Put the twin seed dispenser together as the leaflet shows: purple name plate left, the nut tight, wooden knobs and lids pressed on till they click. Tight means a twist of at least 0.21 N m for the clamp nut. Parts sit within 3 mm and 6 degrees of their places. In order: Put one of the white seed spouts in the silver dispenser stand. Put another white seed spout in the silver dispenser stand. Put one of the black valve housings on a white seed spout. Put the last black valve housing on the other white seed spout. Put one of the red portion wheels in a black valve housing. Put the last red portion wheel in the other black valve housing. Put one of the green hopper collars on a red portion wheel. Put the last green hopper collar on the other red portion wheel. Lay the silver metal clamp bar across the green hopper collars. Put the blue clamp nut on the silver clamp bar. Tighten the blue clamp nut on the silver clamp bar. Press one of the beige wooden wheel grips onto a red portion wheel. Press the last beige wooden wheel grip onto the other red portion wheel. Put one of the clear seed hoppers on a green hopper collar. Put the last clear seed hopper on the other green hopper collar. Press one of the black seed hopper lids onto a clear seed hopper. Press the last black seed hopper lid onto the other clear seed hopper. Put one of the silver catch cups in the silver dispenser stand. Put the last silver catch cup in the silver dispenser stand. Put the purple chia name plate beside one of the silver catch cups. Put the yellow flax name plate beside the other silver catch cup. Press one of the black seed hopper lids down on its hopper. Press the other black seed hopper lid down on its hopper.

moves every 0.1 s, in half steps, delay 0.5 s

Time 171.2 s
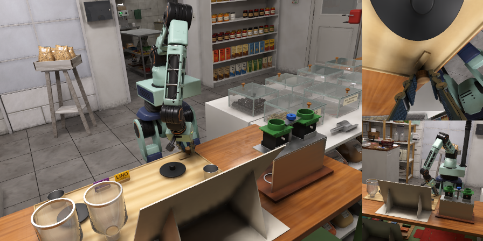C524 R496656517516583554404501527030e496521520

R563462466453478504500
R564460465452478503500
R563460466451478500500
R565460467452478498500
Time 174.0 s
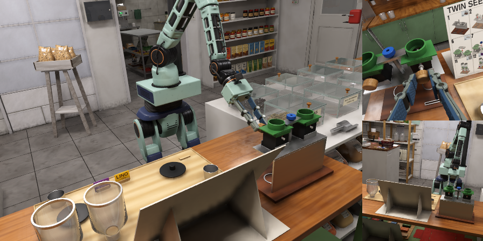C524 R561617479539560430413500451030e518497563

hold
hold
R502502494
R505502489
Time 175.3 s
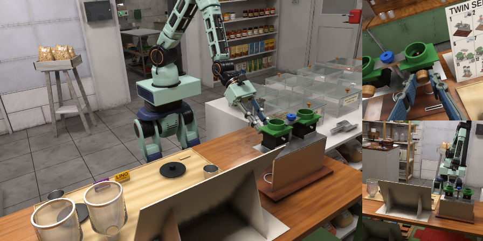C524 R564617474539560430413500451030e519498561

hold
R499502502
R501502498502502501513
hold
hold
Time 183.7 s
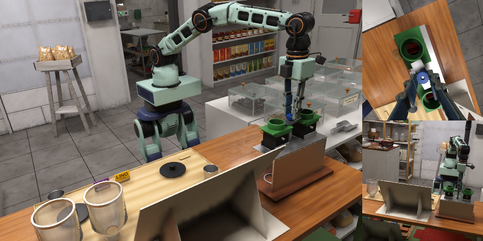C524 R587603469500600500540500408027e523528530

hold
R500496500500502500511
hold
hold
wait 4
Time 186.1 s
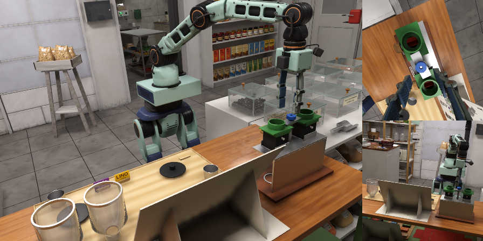C524 R581596467498600499540499408062e520524530

R383508451494494513500
R381506450494494513500
R384506450494492513500
R384508450494492513500
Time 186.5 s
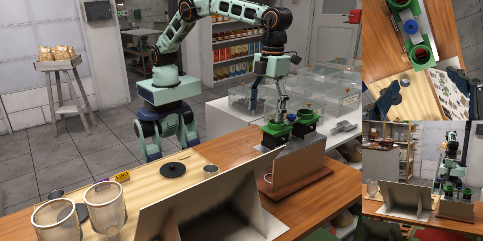C524 R558598456491599494545499410118e510517529

R384506450492494511500
R384506450492494511500
R381506450492492511500
R381508450492492511500
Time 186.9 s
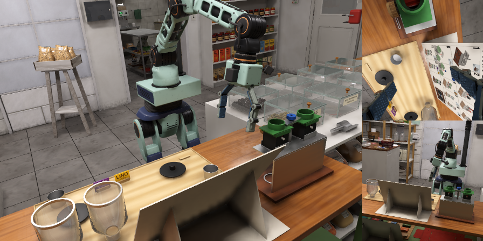C524 R531599445482598489550499413125e500513528

R384506450492494511500
R384506450492494511500
R384508450492492511500
R382506449492492511500
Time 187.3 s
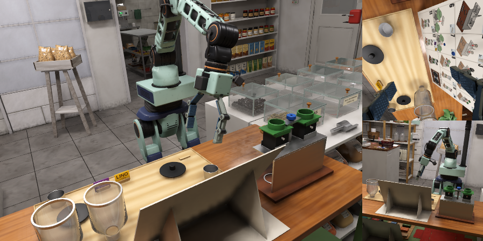C524 R502601432474595482555499417125e490513525

R384506450489494512500
R382508449489494512500
R384506450490492510500
R382506449490492510500
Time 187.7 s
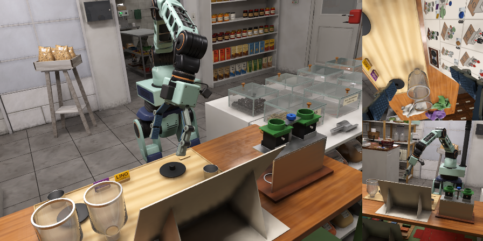C524 R476603421468591475560499420125e481516521

R384506450490492510500
R384506450490492510500
R387508449489492512500
R394512452490492510500
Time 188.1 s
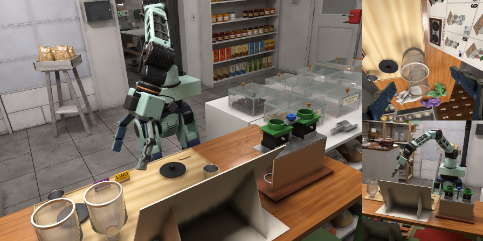C524 R454604411463587468564499423125e475520518

R413528460491494509500
R439546472493496507500
R471556482
R491554491
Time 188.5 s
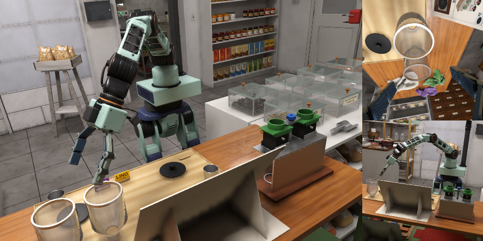C524 R427606400459582461568500427125e464529513

R500534497
hold
hold
hold
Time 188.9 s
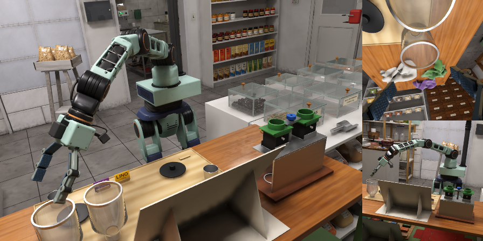C524 R407614391455577455571500430125e455546508

hold
R510518500
R517534500
R513542499
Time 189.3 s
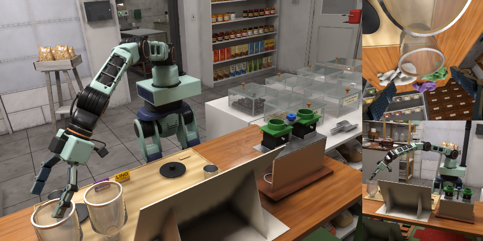C524 R407620390455577454571500430125e455548507

R506538499
R500524500
hold
hold
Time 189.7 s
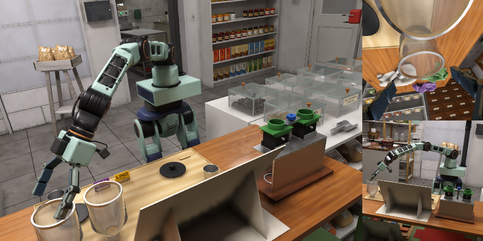C524 R408622390455577454571500430125e455549507

R499500502500500500460
R500500500500500500460
R500500500500500500460
R500500500500500500460
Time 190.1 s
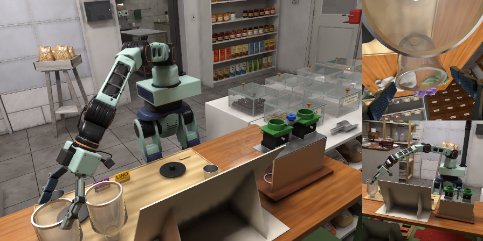C524 R409629390455576454571500430125e456552506

R500502500500500500460
R500502500500500500490
R500502500500500500490
R500502500500500500490
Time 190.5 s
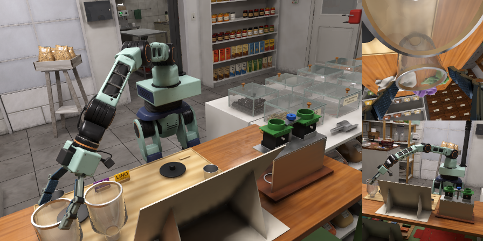C524 R409629390455576454571500430112e456552506

hold
hold
hold
hold
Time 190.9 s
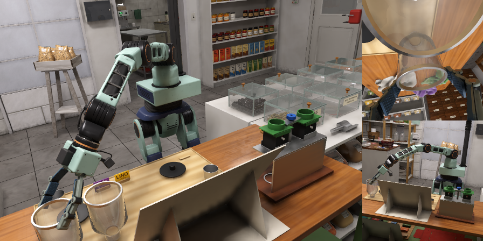C524 R409629390455576454571500430105e456552506

R500466500
R500430500
R503390502
R508378506500498500500
R520376509500496500500
R531380515500496500500
R550388523500494500500
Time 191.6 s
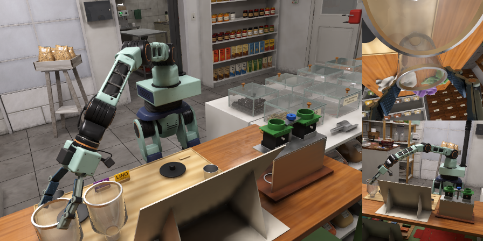C524 R409627390455576454571500430104e456550506

R565400529500492500500
R579414537502490501500
R592428543502488501500
R603446546502486501500
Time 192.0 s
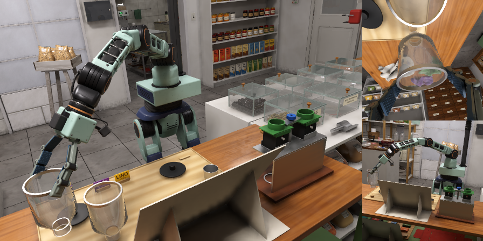C524 R411602391456576453573500431104e457537510

R607462549502484501500
R613474548500484500500
R613484551502484501500
R617488553502484501500
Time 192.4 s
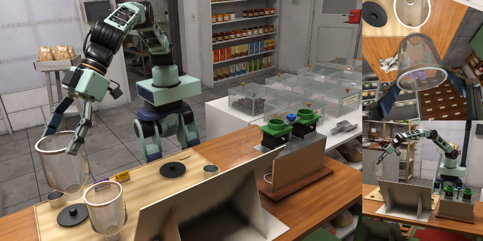C524 R425579398458576450577500436104e463518520

R616490550502484501500
R613490551502484501500
R616490550503484500500
R616490550502484501500
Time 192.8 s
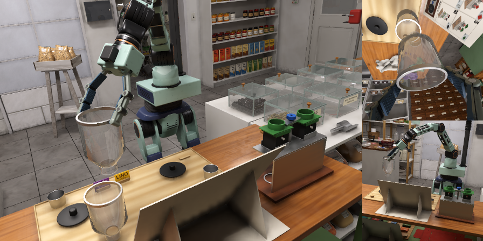C524 R448570408464575445584501446104e471502533

R613490551502484501500
R615492549500484500500
R616490550500482500500
R616490550502482501500
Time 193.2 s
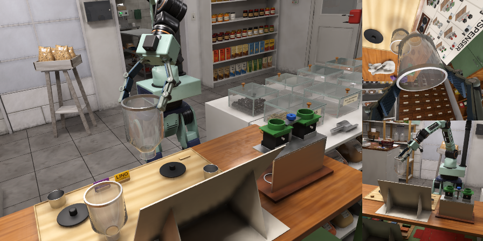C524 R474567420470575441590503457104e479494545

R613492551502484501500
R616492550500482500500
R613492551499482502500
R618492551499482502500
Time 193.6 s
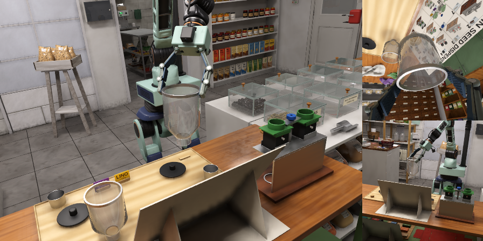C524 R499565431477575438595503468104e484489554

R616494550502482501500
R615494549502482501500
R616494550500482500500
R616494550499482502500
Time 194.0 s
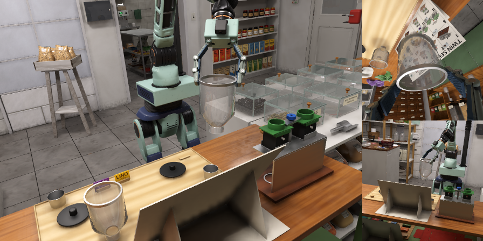C524 R525563443484575436598505481104e489488559

R616494550499480502500e531514490
R615494549499480502500
R613492548500482500500
R616492550500482500500
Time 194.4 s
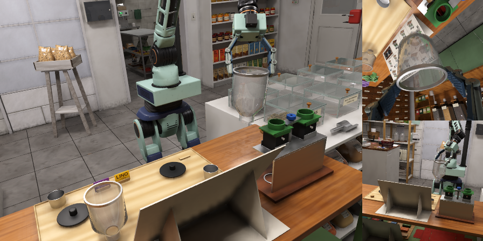C524 R551562454492575434600506495104e495488560

R610496548497482500500
R590500539498484499500
R567506530498488499500
R536522515
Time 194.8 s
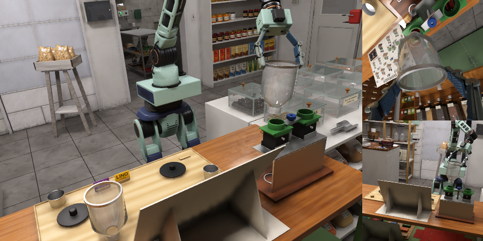C524 R576561466500574433599508509104e503492559

R515534506500496500500
R504524501
hold
hold
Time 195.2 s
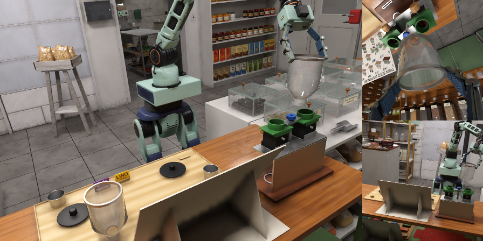C524 R600560476508574433597509521104e513497557

hold
R499498504
R498498506
R498506506
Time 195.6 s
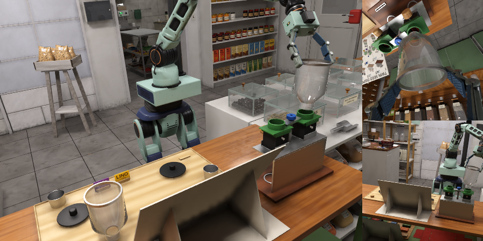C524 R605565478510574433597509525104e517499557

R500516503
R502516501
R500510500
R502506501
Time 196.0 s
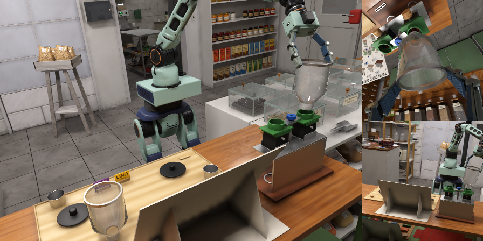C524 R605565479510574434597509525104e516499557

R503504502
R502504501501500498500
R498504499
R494504498503500495500
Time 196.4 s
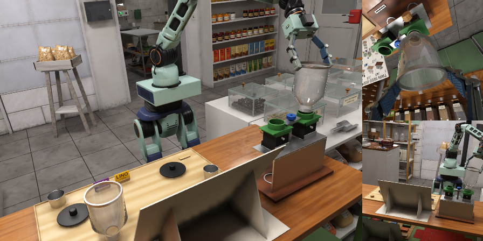C524 R605568479510574434597508525104e517499557

R491506496504500491500
R487506494504500491500
R489504495506500492500
R494502498503502495500
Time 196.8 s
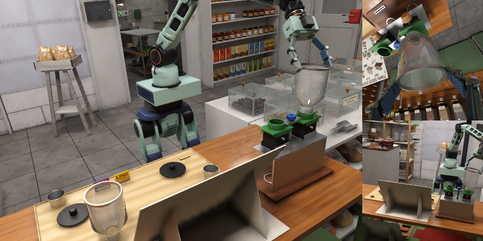C524 R605569480510574434597508525104e517499557

hold
hold
R500498500
hold
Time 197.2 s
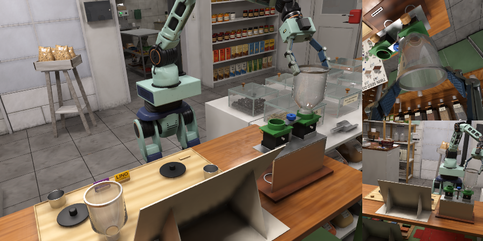C524 R603571478515575436597502525104e514498557

hold
hold
R500498500
hold
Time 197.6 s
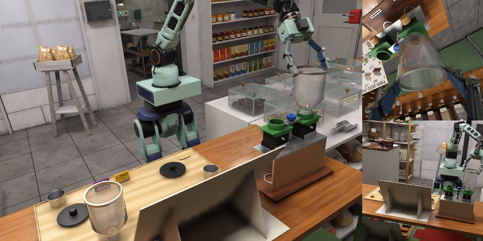C524 R602571478515576436597500524104e513497556

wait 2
R500512500
R500522503
R500516503
hold
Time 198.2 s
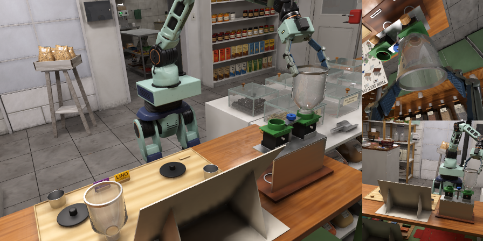C524 R602571478516576437597500524104e513497556

hold
hold
R500504500502500501520
hold
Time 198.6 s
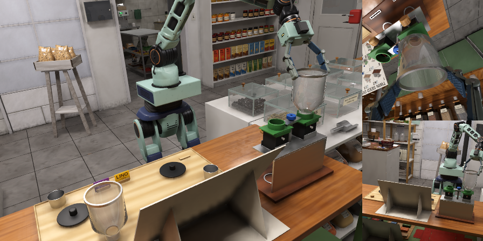C524 R602574478516576436597500524104e513498556

hold
hold
hold
hold
hold
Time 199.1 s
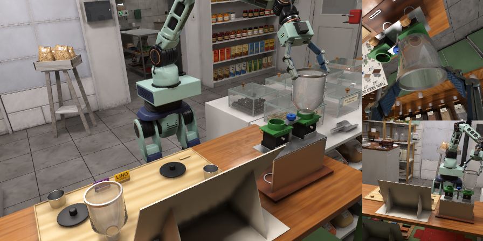C524 R602574478515576437597500524108e513498556

hold
R498464499
R494432498
R476428493501504498500
R456448483503510500500
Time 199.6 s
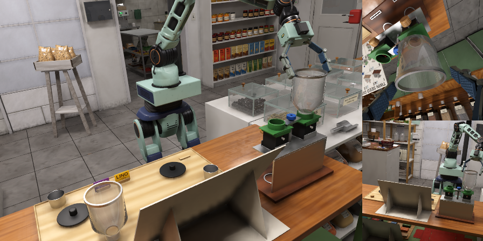C524 R602574478515576437597500524125e513498556

R430480470503516500500
R409510463503522500500
R394528457503524500500
R385534451504526501500
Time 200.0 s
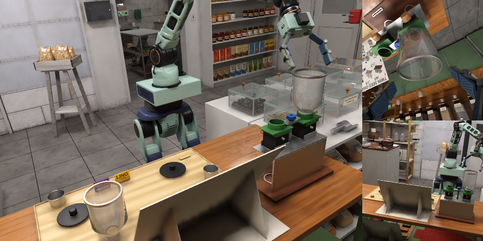C524 R601565478515576437597500524125e512496557

R383536451504528501500
R384538452504528501500
R385536455504526501500
R383538454503526500500
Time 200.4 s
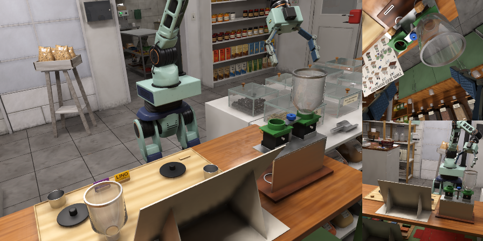C524 R584562471507577437599499510125e505493558

R383538451503526500500
R387538452504526501500
R384540452504526501500
R384538452503526500500
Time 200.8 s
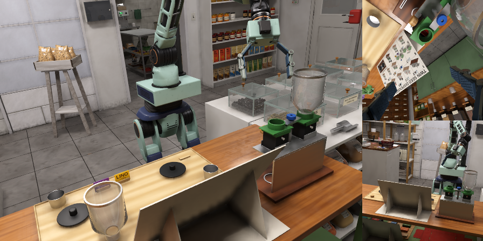C524 R559570460495579439600499490125e499491558

R384538452504526498500
R385540451504526498500
R387540452503524500500
R387540452503524500500
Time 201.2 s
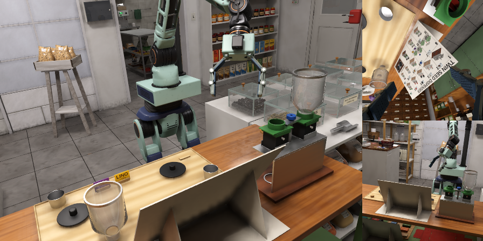C524 R533579449483581444596499470125e494491554

R387540452501526498500
R385540451501526498500e469536446
R387540452501524498500
R385540451501524498500
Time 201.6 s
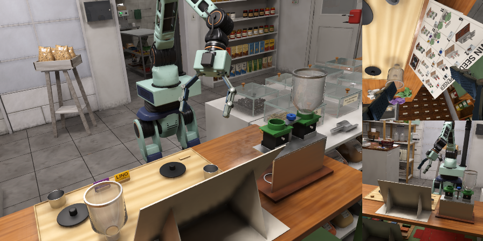C524 R508588438474583450588499452125e490494547

R388542450501524498500
R390542452501524498500
R388542450501524498500
R391540453501522498500
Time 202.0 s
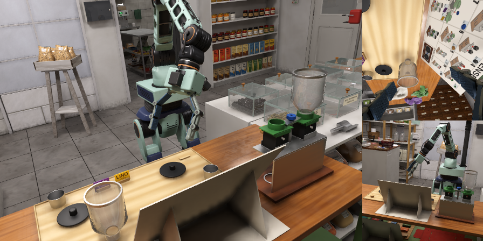C524 R483597427466584458577499436125e485501536

R407538459501520498500
R427536468500516500500
R456542479500508500500
R480544491
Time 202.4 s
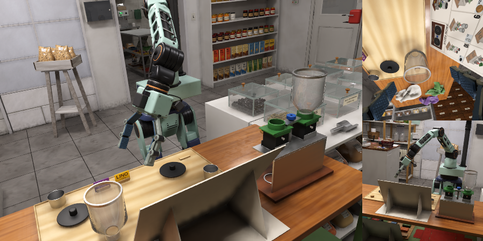C524 R458606416460586467563500423125e477513523

R497526498497500500500
R500508500
hold
hold
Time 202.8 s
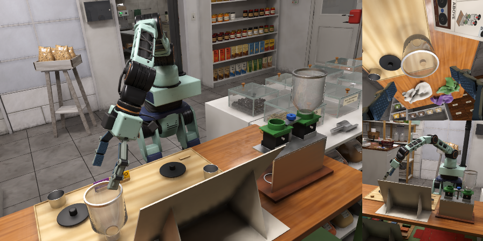C524 R439615408457587475552500414125e470530512

R500518500
R498536499
R498544499
R500536500
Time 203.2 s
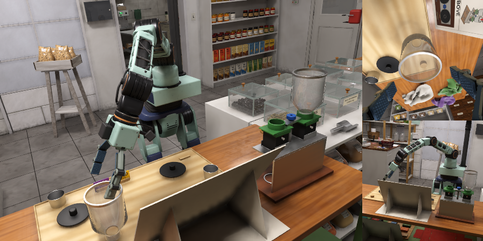C524 R437620407457587474551500414125e469535510

R500520500
hold
hold
R500500500500500500460
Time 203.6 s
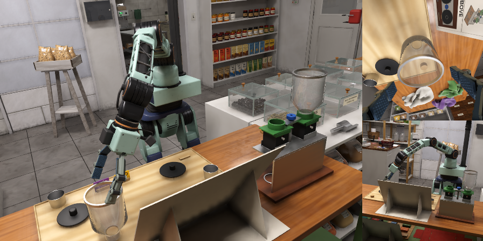C524 R437626407457587474551500414125e469537509

R502500501500500500460
R500500500500500500460
hold
R500500500
R500500500500500500460
R500500500500500500460
R500500500500500500490
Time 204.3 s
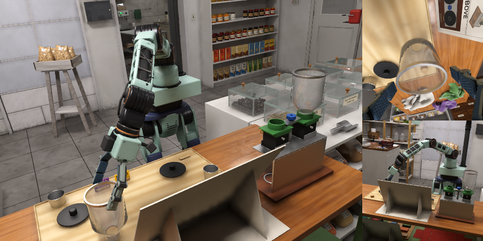C524 R437629407457587474551500414125e469539508

R500500500500500500490
R500500500500500500490
hold
hold
